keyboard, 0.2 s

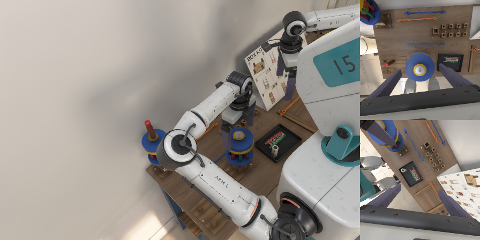R 275 758 773, 0 100 0, 2 0 100, 128. L 80 817 600, 0 100 0, 68 0 73, 128. Base. Camera 1806, -13 75 65, 99 17 0

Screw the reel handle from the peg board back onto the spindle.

L> a3 r33 s2 q7 x40
